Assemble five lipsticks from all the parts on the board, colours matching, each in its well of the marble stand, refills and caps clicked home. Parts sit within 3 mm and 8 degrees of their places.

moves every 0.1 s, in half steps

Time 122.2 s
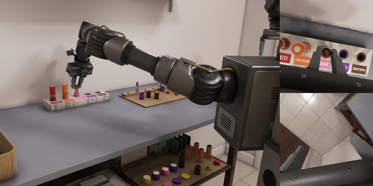C517 R672552618500600500401500483110e692489558 L427596582476592530579500562024e468532504

hold
L504502501493500496500
hold
hold
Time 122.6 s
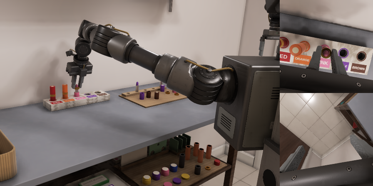C517 R672552618500600500401500483110e692489558 L428596583479594526579500562024e471531511

hold
L500500500
L500502500498500499500
L501510498497500497500
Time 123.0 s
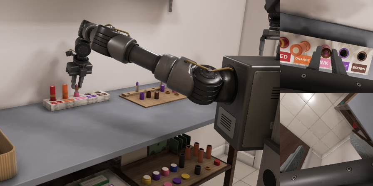C517 R672552618500600500401500483110e692489558 L428597582480595525579500561024e471531511

L500518500495500494500
L500522500
L500518500498500499514
hold
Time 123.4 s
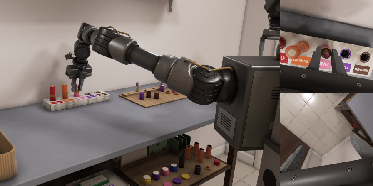C517 R672552618500600500401500483110e692489558 L428600582482596523579500561024e472533514

L501502498500500500500
hold
hold
hold
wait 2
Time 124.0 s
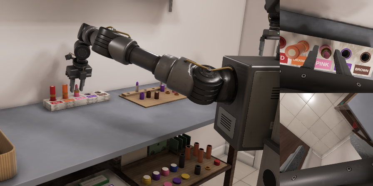C517 R672552618500600500401500483110e692489558 L428601582482596523579500562038e472533514

L500484500
L502464501
L511430505
L524410510
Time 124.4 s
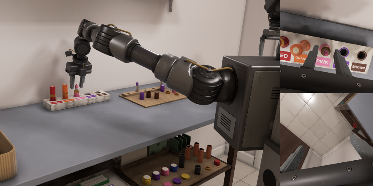C517 R672552618500600500401500483110e692489558 L428596582482596523579500562038e474530515

L550408522500502500500
L574428531
L594462541500504500500e519466508
L603492546498504499500e519474508
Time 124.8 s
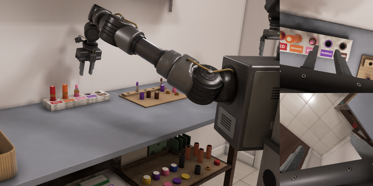C517 R672552618500600500401500483110e692489558 L438580587482595524579500561038e479521518

L609512548498504499500e519484514
L613518549500504500500e520492525
L611518548500504500500e525490527
L609516548500504500500e532488533
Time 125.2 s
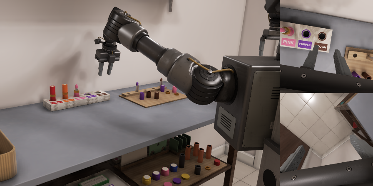C517 R672552618500600500401500483110e692489558 L462583598482596524581501558038e483518521

L609516546501504498500e536492540
L611518548501504498500e539498543
L609518548501504498500
L609516548500504500500
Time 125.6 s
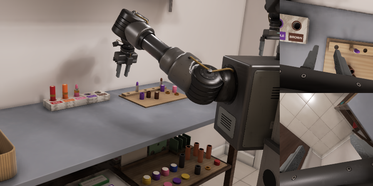C517 R672552618500600500401500483110e692489558 L483586607483596524583500556038e490517530

L609518546500504500500
L611516548500506500500
L609516548
L611516548500504500500
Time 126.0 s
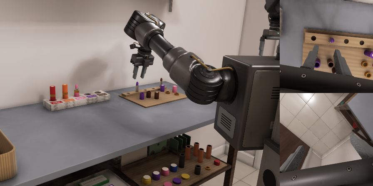C517 R672552618500600500401500483110e692489558 L502589615484596525584500554038e502518541

L611518548500504500500
L611518548500504500500
L609516548501504498500
L611516548501504498500
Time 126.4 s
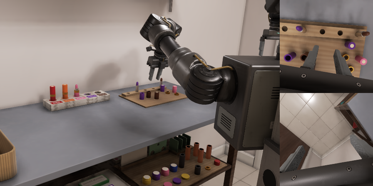C517 R672552618500600500401500483110e692489558 L523592625484596525585501552038e519521551

L609516548502504501500
L607518547502504501500
L600518543
L585518536500502500500
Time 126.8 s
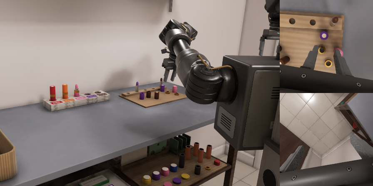C517 R672552618500600500401500483110e692489558 L546596635485596525587500550038e540527559

L554520523
L526522512
L505516504
hold
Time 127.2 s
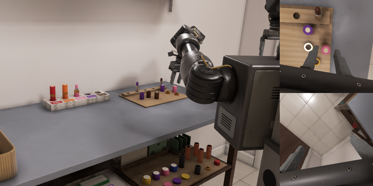C517 R672552618500600500401500483110e692489558 L554600639485596525587500549038e550531561

L500500500
hold
hold
L499508502
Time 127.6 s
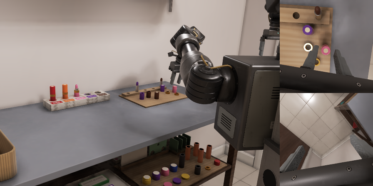C517 R672552618500600500401500483110e692489558 L554600639485596525587500549038e550531561

L499520502
L499530502
L500534500
L500530500
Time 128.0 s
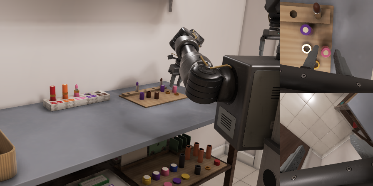C517 R672552618500600500401500483110e692489558 L554605639485596525587500549038e549534562

L500520500
L500510500
hold
hold
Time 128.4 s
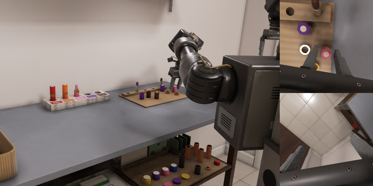C517 R672552618500600500401500483110e692489558 L554608639485596525587500549038e548536562

L498500499500500500463
hold
hold
L500498500
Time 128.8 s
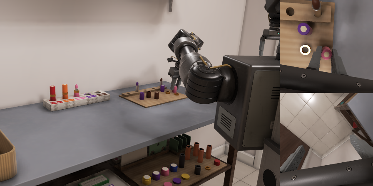C517 R672552618500600500401500483110e692489558 L554608639485596525587500549024e548536562

hold
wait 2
L498484499
L491468495
L462458482e450458485
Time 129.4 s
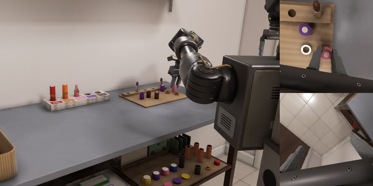C517 R672552618500600500401500483110e692489558 L553605639485596525587500549023e548534562

L429458466e407450476
L401468455501498498500e379450465
L392478450501496498500e380464461
L390482450498494499500
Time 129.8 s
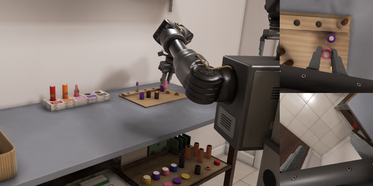C517 R672552618500600500401500483110e692489558 L537599631485595526586500550023e528525556

L390482450
L390482450498496499500
L388482449500496500500
L388484449500496500500
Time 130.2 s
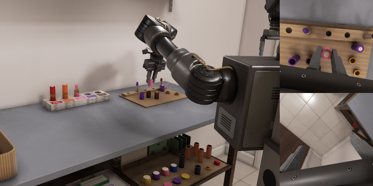C517 R672552618500600500401500483110e692489558 L515596621485596525585500553023e509522546

L390484450500496500500
L390484450500496500500
L390482450500494500500
L390482450
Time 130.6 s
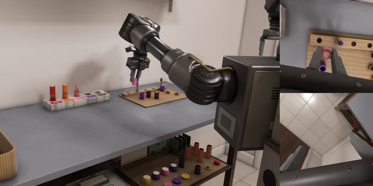C517 R672552618500600500401500483110e692489558 L494592612484596525583500555023e494521535

L390482450499496502500e448492444
L390482450499496502500e454492446
L390482450500494500500e458494447
L390482450
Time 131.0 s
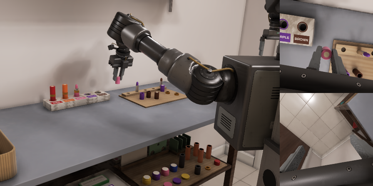C517 R672552618500600500401500483110e692489558 L473589602483596524582500557023e484520524

L389482452500496500500
L390484450499496502500
L390482450499494502500
L390482450
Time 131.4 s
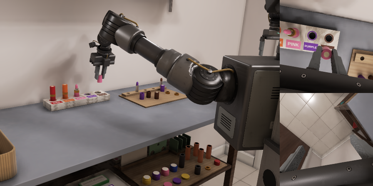C517 R672552618500600500401500483110e692489558 L454586593483596524581500559023e478521517

L393482453500496500500
L401486455
L416490462
L443504474499498502500
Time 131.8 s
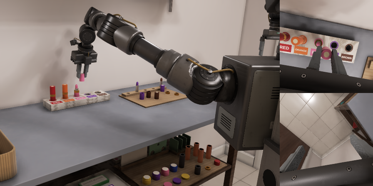C517 R672552618500600500401500483110e692489558 L432583583483596523579499561023e477522516

L471514487
L491514495
L498506499
hold
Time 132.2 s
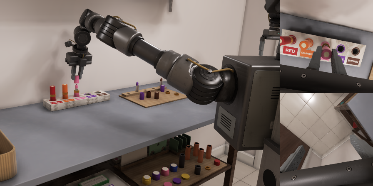C517 R672552618500600500401500483110e692489558 L428585581482596523579500562023e476523516

hold
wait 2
L499504504
L496508507502500501500
L496518505506500506500
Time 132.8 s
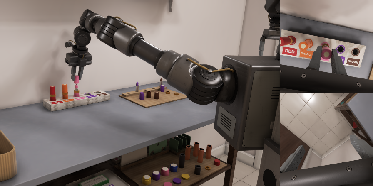C517 R672552618500600500401500483110e692489558 L428586582482596523579500562023e477524517

L498526499512500510500
L502528494515500511500
L502524494517500512500
L502516499512500508500
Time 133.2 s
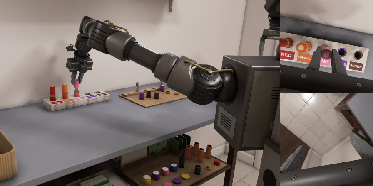C517 R672552618500600500401500483110e692489558 L428591581475592531579500562023e469528504

L504508501507500504500
L501504504
L496504505498500499500
L494508505490500493500
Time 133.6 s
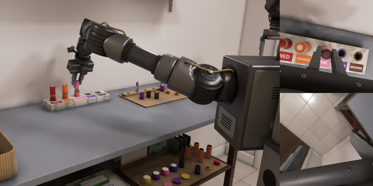C517 R672552618500600500401500483110e692489558 L428592582473590534579500562023e468529502

L495510503481500486500
L499510502485500487500
hold
L498508499498500499500
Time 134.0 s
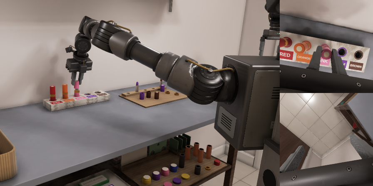C517 R672552618500600500401500483110e692489558 L428592582479594526579500562023e472527511

hold
hold
hold
L500498500507500504500
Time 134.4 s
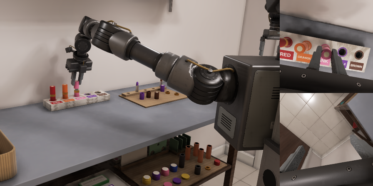C517 R672552618500600500401500483110e692489558 L428592582479594526579500562023e472527511

L501490498514500510500
L501496496515500511500
L501502496510500507500
L499506502
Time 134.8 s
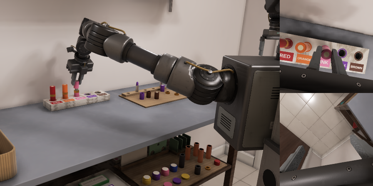C517 R672552618500600500401500483110e692489558 L428592582474590534579500562023e468529502

L498504506500500500500
L496506505490500493500
L497510503481500486500
L498510501485500487500
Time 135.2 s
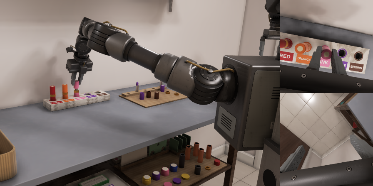C517 R672552617500600500401500483110e692489558 L427592582478593529579500562023e471528508

L499508502
L498506499498500499500
L498506499
hold
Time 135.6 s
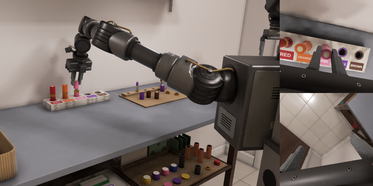C517 R672552618500600500401500483110e692489558 L427592582480594526579500562023e472528512

hold
L499496502498500499500
L499484502497500497500
L499470502
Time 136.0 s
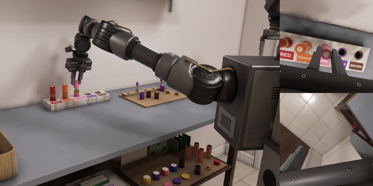C517 R672552618500600500401500483110e692489558 L427591582480595525579500562023e473527513

L502464499497500497500
L506470495
L507482492496500499500
L504492493
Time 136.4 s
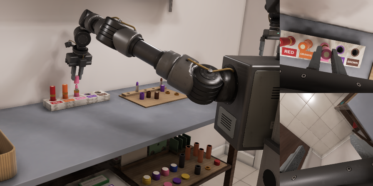C517 R672552618500600500401500483110e692489558 L428586582482595524579500562023e476524516

hold
hold
hold
hold
L497504503
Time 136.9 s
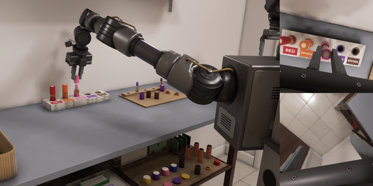C517 R672552618500600500401500483110e692489558 L428585581482596523579500562023e476524516

L494508506502500501500
L494518505507500504500
L498526501512500510500
L499528496515500513500
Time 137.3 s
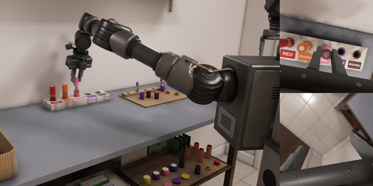C517 R672552618500600500401500483110e692489558 L427589582478594527579501562023e473526512

L502522494517500512500
L505514497512500508500
L504508501
L501504504
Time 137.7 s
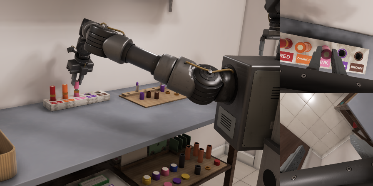C517 R672552618500600500401500483110e692489558 L428592582473590534579500562023e467529502

L496502505
L495506503490500493500
L496510501483500487500
L499510502485500487500
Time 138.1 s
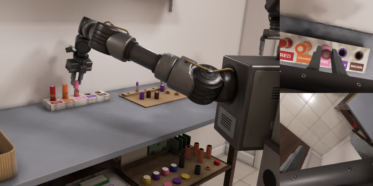C517 R672552618500600500401500483110e692489558 L427592582479594528579500562023e470528508

hold
hold
hold
hold
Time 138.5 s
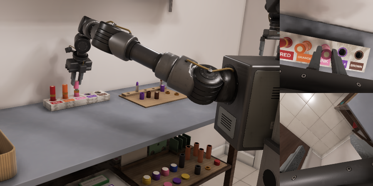C517 R672552617500600500401500483110e692489558 L427592582480594526579500562023e472528512

hold
L498498499506500506500
L499490496514500510500
L499496496515500511500
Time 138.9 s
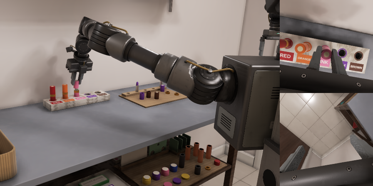C517 R672552618500600500401500483110e692489558 L427591582476592531579500562023e470528506

L501502496510500507500
L501506502
L498504506500500500500
L496506505490500493500
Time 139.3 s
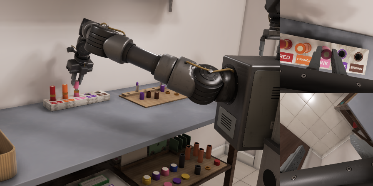C517 R672552618500600500401500483110e692489558 L427592582474591533579500562023e468530502

L498510501481500486500
L499508502485500489500
hold
hold
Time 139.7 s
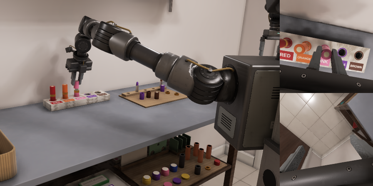C517 R672552618500600500401500483110e692489558 L427592583479594526579500562023e472528512

hold
L498506499
hold
L498504499
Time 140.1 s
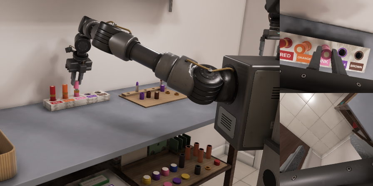C517 R672552618500600500401500483110e692489558 L427592582479594526579500562023e472528512

L498494499499500498500
L498482499497500497500
L500470500497500497500
L502464499496500499500
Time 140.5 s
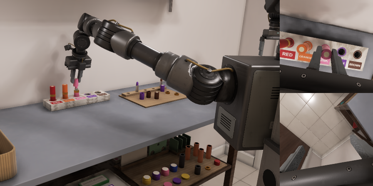C517 R672552618500600500401500483110e692489558 L427589582481595525579500562023e474527515

L506470495496500499500
L507482492
L506492494
L503498497
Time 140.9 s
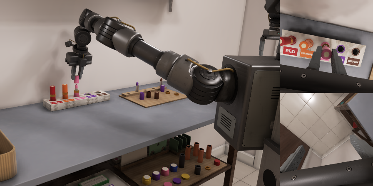C517 R672552618500600500401500483110e692489558 L428585581481595523579500562023e476524516

hold
hold
L499504504
L496508505
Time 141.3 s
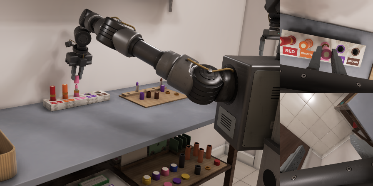C517 R672552618500600500401500483110e692489558 L428586582481596523579500562023e476524516

L497518503505500504500
L500524500512500510500
L503526497517500512500
L504522495517500512500
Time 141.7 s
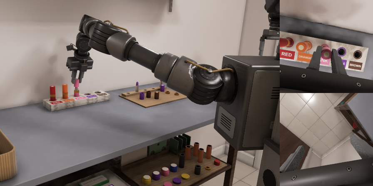C517 R672552618500600500401500483110e692489558 L428590582477593529579501562023e470528507

L503516497512500508500
L504510501
L501504504502500501500
L496502505499500498500
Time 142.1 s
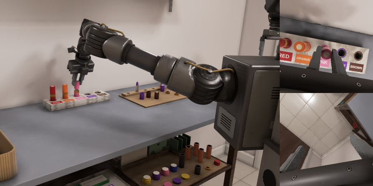C517 R672552618500600500401500483110e692489558 L428592582473590534579500562023e467530501

L495504503490500493500
L498508501483500487500
L501506502485500489500
hold
